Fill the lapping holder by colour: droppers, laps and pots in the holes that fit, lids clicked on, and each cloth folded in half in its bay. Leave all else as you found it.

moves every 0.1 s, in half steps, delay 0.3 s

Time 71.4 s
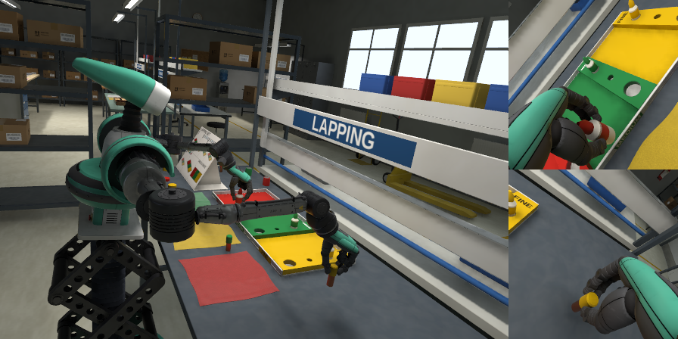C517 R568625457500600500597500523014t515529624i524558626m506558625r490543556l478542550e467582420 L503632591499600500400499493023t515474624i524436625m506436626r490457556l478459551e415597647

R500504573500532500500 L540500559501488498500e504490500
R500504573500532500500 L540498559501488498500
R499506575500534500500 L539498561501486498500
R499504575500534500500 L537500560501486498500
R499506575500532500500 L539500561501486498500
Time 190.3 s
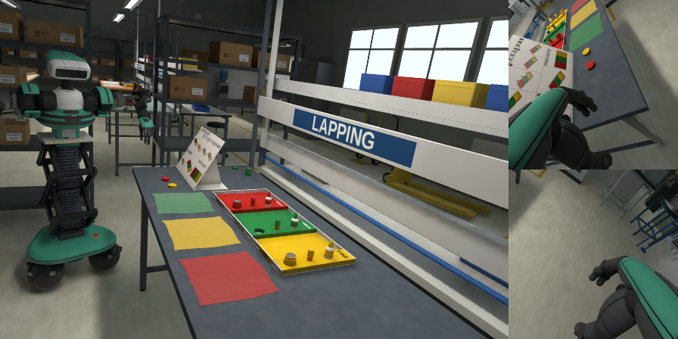C517 R208625645500600500514500401067t515506624i524588626m506588625r490541566l478539559e128580707 L347625778501600500439500579066t515494624i524413625m506413625r490460566l479461559e315570881

B490519494
B488525492
B486530490
B484535488
B482539487
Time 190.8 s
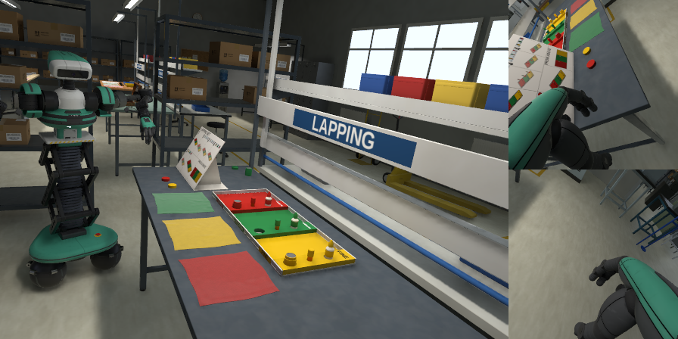C517 R208625651500600500513500401067t515506624i524588626m506588625r490541566l478539559e129580716 L349625782501600500440500580066t515494624i524413625m506413625r490460566l479461559e319570887

B480542485
B479545484
B478548484
B477550484
B476551483
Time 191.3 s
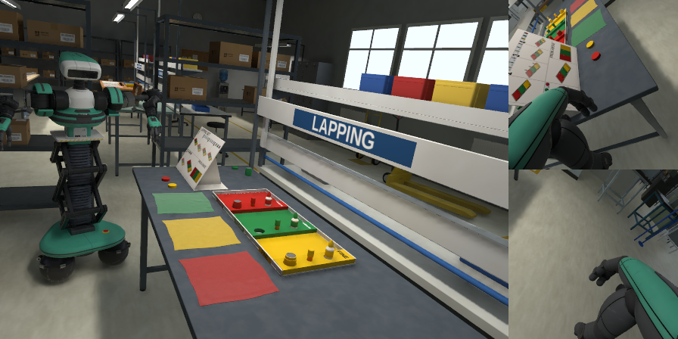C517 R210625671500600500508500400067t515506624i524588626m506588625r490541566l478539559e134580741 L357625796501600500443500582066t515494624i524413625m506413625r490460566l479461559e332570903

B476551482
B477550482
B477549483
B478547484
B479546485
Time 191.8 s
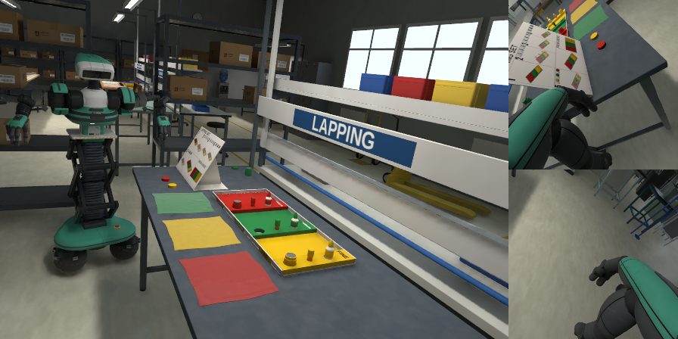C517 R213625695500600500503500400067t515506624i524588626m506588625r490541566l478539559e140580766 L366625812501600500448500585066t515494624i524413625m506413625r490460566l479461559e346570918

B481542486
B482539487
B484534488
B486530490
B488524492
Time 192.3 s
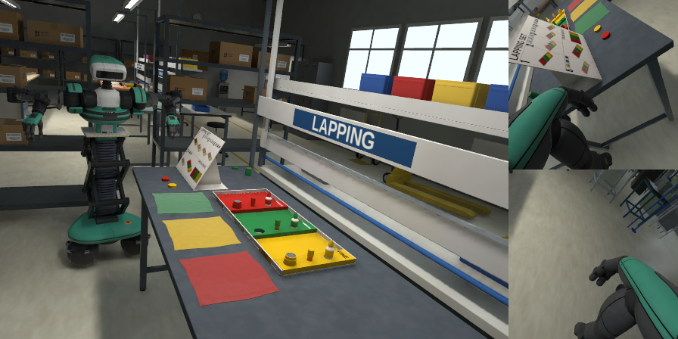C517 R218625722500600500497500400067t515506624i524588626m506588625r490541566l478539559e150580800 L378625829500600500453500588066t515494624i524413625m506413625r490460566l479461559e365570937

B490519493
B493514495
B497508497
B499504499
B501505499
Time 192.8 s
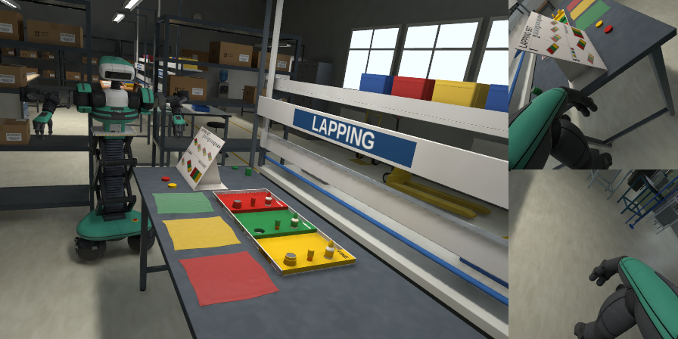C517 R221625736500600500494500400067t515506624i524588626m506588625r490541566l478539559e155580814 L384625838500600500456500590066t515494624i524413625m506413625r490460566l479461559e374570946

B502512499
B503519498
B503527498
B504534497
B505540496
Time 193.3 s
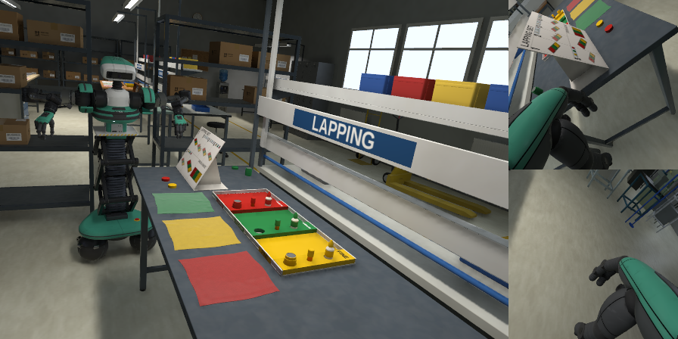C517 R223626737500600500493500400067t515506624i524588626m506588625r490541566l478539559e159580816 L387625839501600500456500590066t515494624i524413625m506413625r490460566l479461559e379570947

B506545495
B506550495
B507555495
B508559494
B509563493
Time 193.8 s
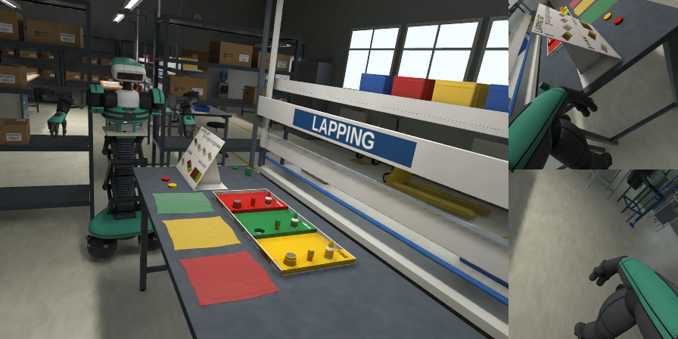C517 R239625746500600500492500400067t515506624i524588626m506588625r490541566l478539559e178580826 L404625845501600500458500591066t515494624i524413625m506413625r490460566l479461559e399570954

B509566493
B509568493
B509569493
B509570493
B509570493
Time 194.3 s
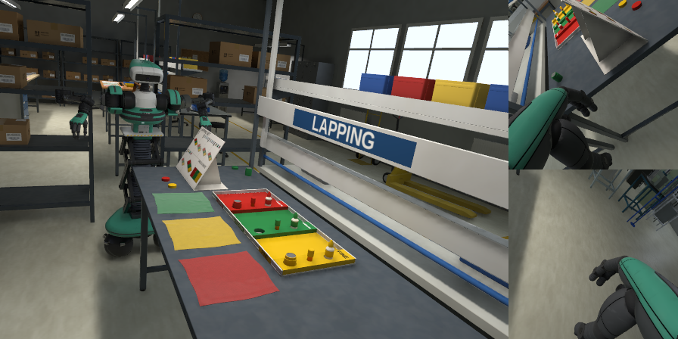C517 R265625759500600500490500401067t515506624i524588626m506588625r490541566l478539559e206580841 L433625855501600500460500592066t515494624i524413625m506413625r490460566l479461559e430570964

B509570493
B509568493
B509566494
B508562494
B507559494
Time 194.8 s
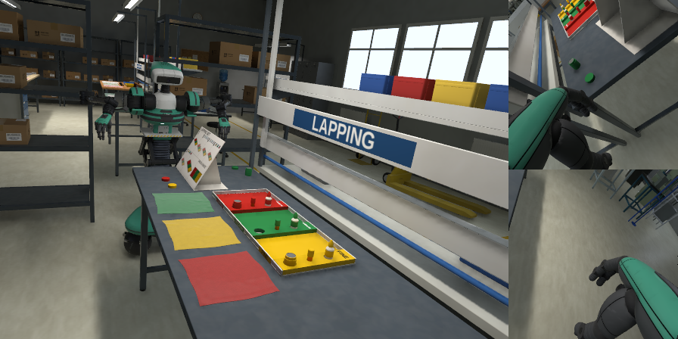C517 R295625774500600500487500401067t515506624i524588626m506588625r490541566l478539559e238580857 L465625865500600500462500592066t515494624i524413625m506413625r490460566l479461559e465570974

B507555494
B507550495
B506544496
B505538496
B504532497
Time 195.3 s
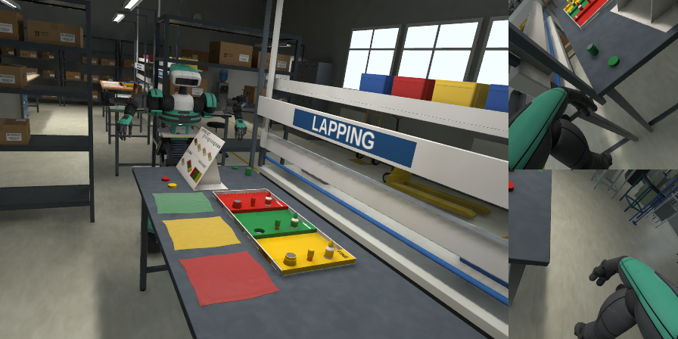C517 R321625785500600500485500401067t515506624i524588626m506588625r490541566l478539559e264580869 L493625873500600500464500593066t515494624i524413625m506413625r490460566l479461559e494570981

B503526497
B502519498
B501512499
hold
hold
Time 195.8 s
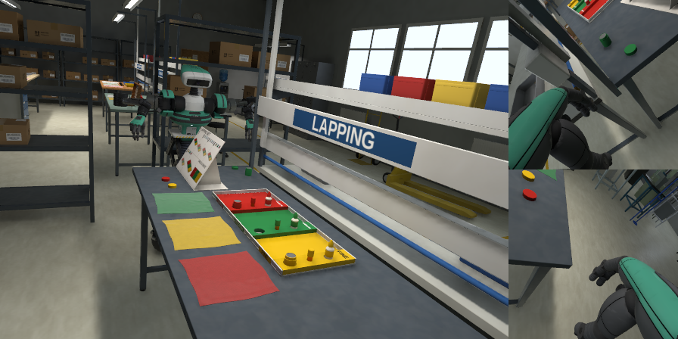C517 R335625791499600500484500401067t515506624i524588626m506588625r490541566l478539559e277580875 L508625877500600500465500594066t515494624i524413625m506413625r490460566l479461559e507570985

hold
hold
hold
R503498502
R510500506500498500500t500499500i500501500m500501500
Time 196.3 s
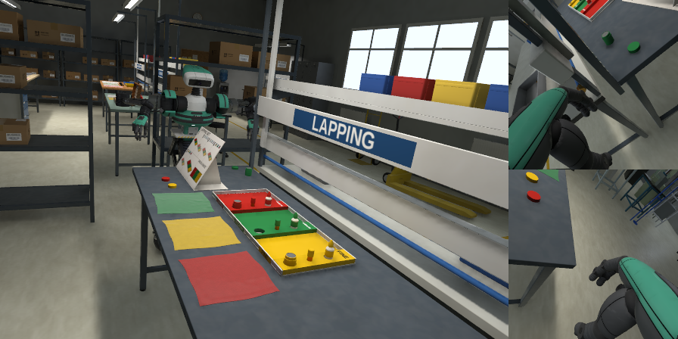C517 R337625792500600500484500401067t515506624i524588626m506588625r490541566l478539559e280580876 L510625877501600500465500594066t515494624i524413625m506413625r490460566l479461559e510570985

R519502511500494500500
R533502519500490500500
R546502524500486500500
R560504532500482500500
R572506536500480500500
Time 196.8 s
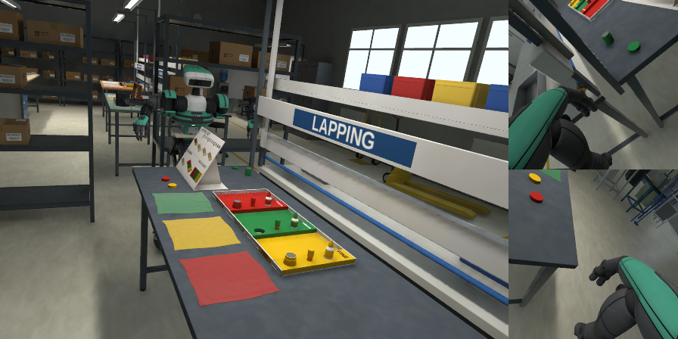C517 R340625794500600500486500401068t515505624i524588626m506588625r490541566l478539559e280580875 L510625878501600500465500594066t515494624i524413625m506413625r490460566l479461559e510570986

R577506539500480500500
R577504539500478500500
R576504541500478500500
R574506540501478498500
R576506541501478498500
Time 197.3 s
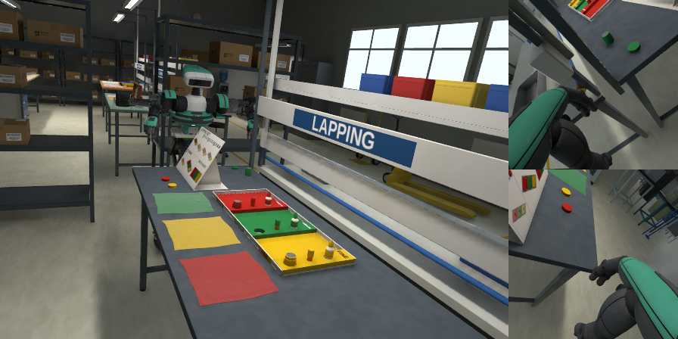C517 R357627802499600499502499400068t515505624i524589626m506588625r490541566l478539559e282580869 L510625878501600500465500594066t515494624i524413625m506413625r490460566l479461559e510570986

R576506541500478500500
R574504540500480500500
R574506540502480501500
R575506538503478499500
R577506539500478500500e546498443
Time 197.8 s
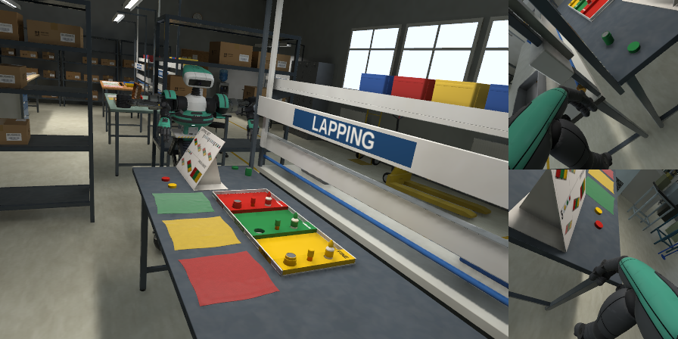C517 R376628812499600499521499402068t515505624i524589626m506589625r490541566l478539559e289581857 L510625878501600500465500594066t515494624i524413625m506413625r490460566l479461559e510570986

R575504538500478500500
R576504536500480500500
R577506530501482498500
R579508522501482498500
R581510512500484500500
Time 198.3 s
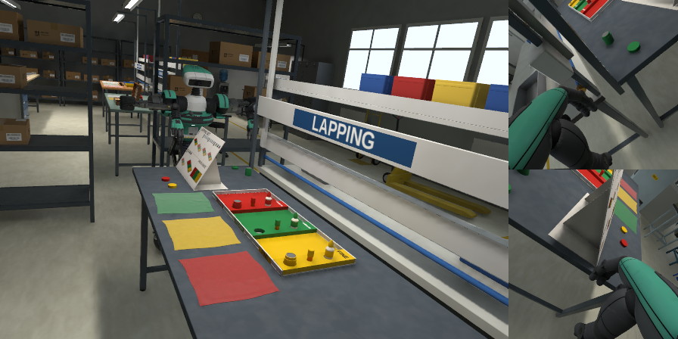C517 R395629822499600500539500408068t515505624i524589626m506589625r490541566l478539559e302581843 L510625878501600500465500594066t515494624i524413625m506413625r490460566l479461559e510570986

R584514506500486500500
R583514504498486499500e576504463
R584514502499486497500e575502469
R584510502499486497500
R584514502500486500500
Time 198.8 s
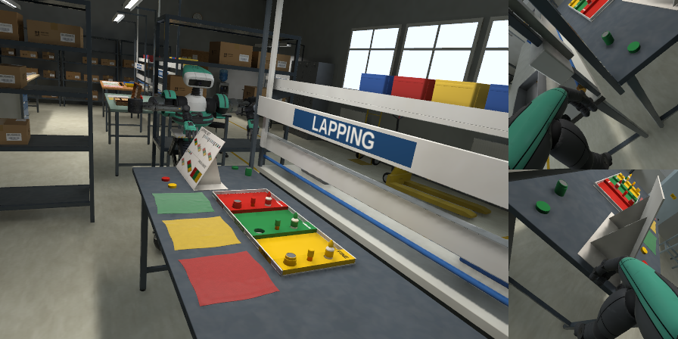C517 R416632826499600500552501414068t515505624i524589626m506589625r490541566l478539559e321583831 L510625878501600500465500594066t515494624i524413625m506413625r490460566l479461559e510570986

R584512502500486500500
R584512502500486500500
R584512502499486497500e573504493
R584512502499486497500
R582512501499486497500
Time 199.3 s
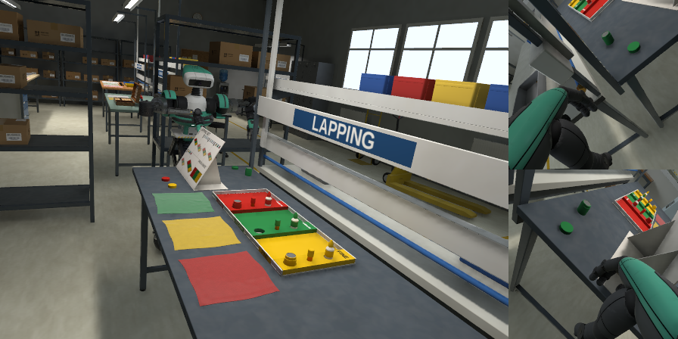C517 R437636826499600501562501422068t515505624i524589626m506589625r490541566l478539559e341585825 L510625877501600500465500594066t515494624i524413625m506413625r490460566l479461559e510570986

R581514500500488500500
R578514492498488499500
R575516481499488497500
R567518462499492497500e551506511
R559520449501494498500e549504512
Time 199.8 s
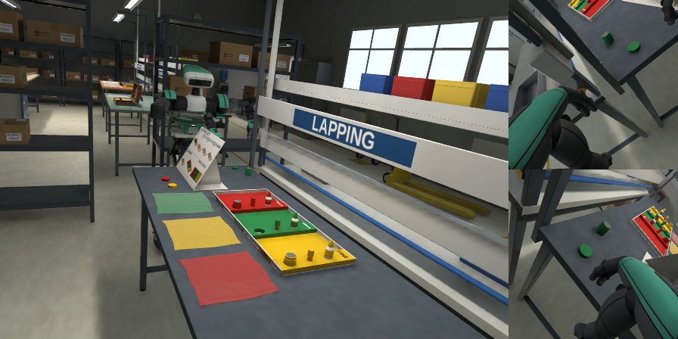C517 R459639826499600500571501429068t515505624i524589626m506589625r490541566l478539559e359587826 L510625878501600500465500594066t515494624i524413625m506413625r490460566l479461559e510570986

R557520440498494499500
R556522438498494499500
R556522438499494497500
R555520439
R549518447499496497500
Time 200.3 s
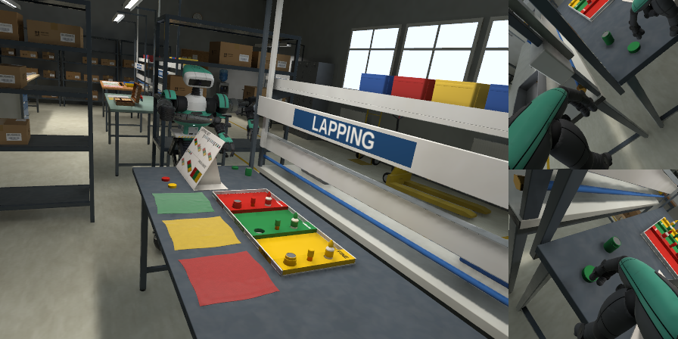C517 R474644816499600500575501434068t515505624i524589626m506589625r490541566l478539559e370588828 L510625878501600500465500594066t515494624i524413625m506413625r490460566l479461559e510570985

R542514455498496499500
R530510464
R522508473
hold
hold
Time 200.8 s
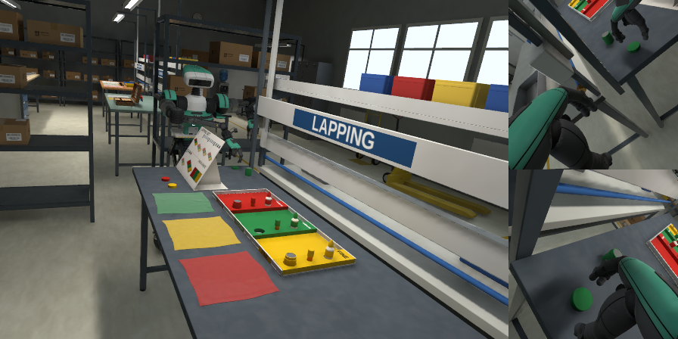C517 R488649802499600500579501438068t515505624i524589626m506589625r490541566l478539559e387592836 L510625877501600500465500594066t515494624i524413625m506413625r490460566l479461559e510570985

R499498497
hold
R500498500500498500500
hold
hold
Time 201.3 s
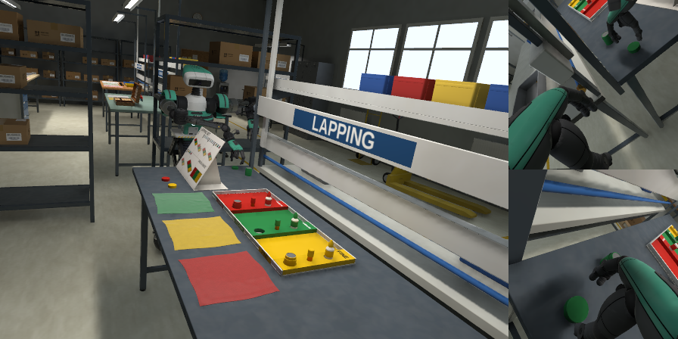C517 R489650799500600500578500438068t515505624i524589626m506589625r490541566l478539559e389592838 L510625877501600500465500594066t515494624i524413625m506413625r490460566l479461559e510570986

hold
R497502501t500501500
R496506502t500506500i500498500m500497500
R495508501t500503500m500498500
R495510501501500498500t500503500i500499500
R495510501t500499500i500498500m500499500
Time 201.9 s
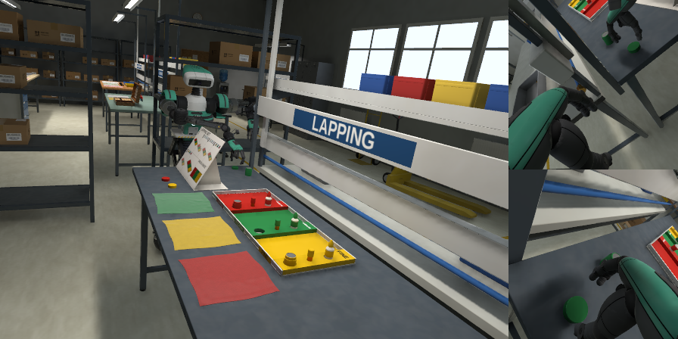C517 R489650799500600500579500439068t515505624i524589626m506589625r490541566l478539559e389593838 L510625878500600500465500594066t515494624i524413625m506413625r490460566l479461559e510570986

R495510504
R495510504500502500500
R498512503
R499512502e500498500
R500512500
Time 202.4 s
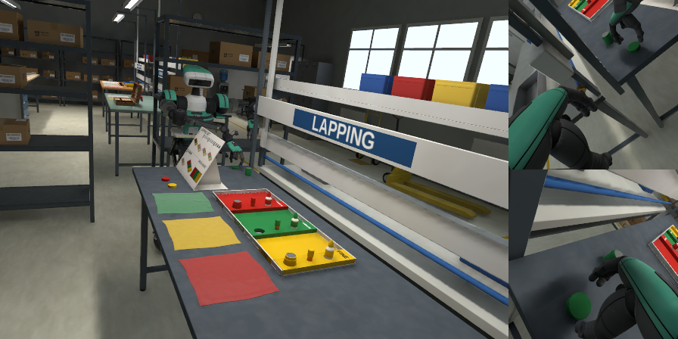C517 R488653800500600500579500439063t515508624i524586626m506586625r490541566l478539559e387594837 L510625877500600500465500594066t515494624i524413625m506413625r490460566l479461559e510570986

R498510499
R499510502
R499512502
R500512500
R500512500
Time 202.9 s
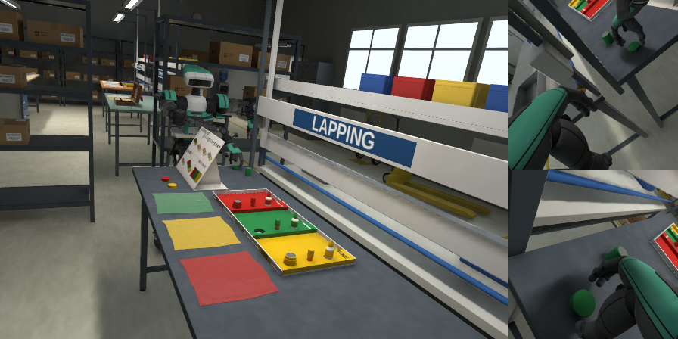C517 R488656800500600500578500438063t515508624i524585626m506586625r490541566l478539559e387595837 L510625878500600500465500594066t515494624i524413625m506413625r490460566l479461559e510570986

R500510500
R500510500
R498506499
R498504499
R500502500
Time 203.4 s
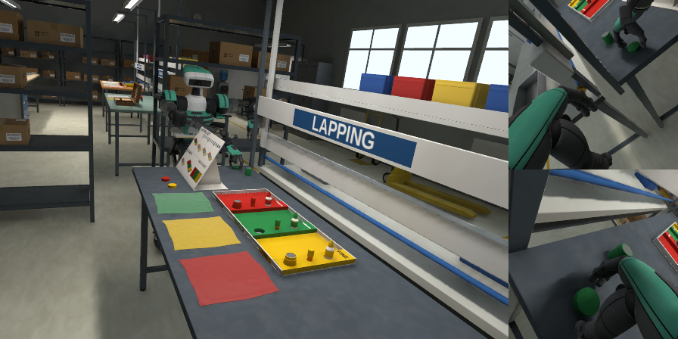C517 R488659801500600500578500438063t515508624i524585626m506586625r490541566l478539559e388596838 L510625878500600500465500594066t515494624i524413625m506413625r490460566l479461559e510570986

R500504500
hold
R500504500
hold
R500504500
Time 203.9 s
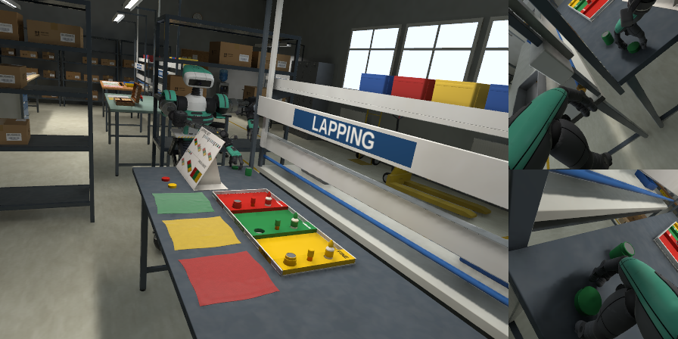C517 R488660800500600500578500438063t515508624i524585626m506586625r490541566l478539559e388597838 L510625878500600500465500594066t515494624i524413625m506413625r490460566l479461559e510570986

R500500500
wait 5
R497498501
hold
hold
hold
